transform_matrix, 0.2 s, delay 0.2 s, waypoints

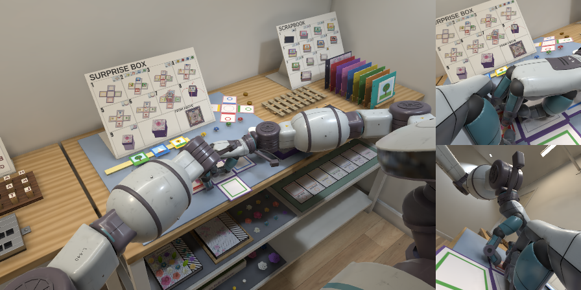R 744 39 842, 19 68 -71, 17 69 71, 0, tips 30 54 100, 26 60 154, 8 54 93. L 746 45 830, 1 -24 -97, -100 5 -2, 26, tips 23 -26 136, 24 -91 139, 8 -54 90. Base. Camera 106 455 1548, 64 -47 -61, -60 -80 0
right matrix: -0.965 0.173 0.195 0.744 0.260 0.685 0.680 0.039 -0.016 0.707 -0.707 0.842; gripper: 0.000; thumb: 0.030 0.054 0.100; index: 0.026 0.060 0.154; middle: 0.008 0.054 0.093
left matrix: -0.059 -0.998 0.011 0.746 -0.969 0.055 -0.239 0.045 0.238 -0.025 -0.971 0.830; gripper: 0.026; thumb: 0.023 -0.026 0.136; index: 0.024 -0.091 0.139; middle: 0.008 -0.054 0.090
base: 0.000 0.000 0.000

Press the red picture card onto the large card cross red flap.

right matrix: -0.966 0.174 0.189 0.744 0.257 0.685 0.682 0.039 -0.011 0.707 -0.707 0.839; thumb: 0.030 0.055 0.100; index: 0.025 0.059 0.153
left matrix: -0.060 -0.998 0.004 0.746 -0.969 0.057 -0.239 0.045 0.239 -0.019 -0.971 0.829; gripper: 0.037; thumb: 0.025 -0.018 0.141; index: 0.023 -0.098 0.143; middle: 0.008 -0.054 0.093
